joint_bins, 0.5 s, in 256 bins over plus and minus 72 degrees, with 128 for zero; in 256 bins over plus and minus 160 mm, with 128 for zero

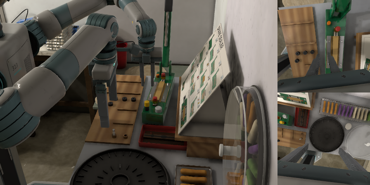R joints 118 47 -89 114 -64 101 -110, 496 -232 292, 0 0 -100, 0 -100 0, 128. L joints 111 45 -114 111 -79 77 -27, 569 244 105, 0 0 -100, 100 2 0, 31. Torso joints 664. Base. Camera 688 -1047 870, -10 84 -53, 99 10 -3

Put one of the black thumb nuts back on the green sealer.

128 128 128 128 128 128 128 255 122 131 120 143 115 118 177 62 128 128 128 128
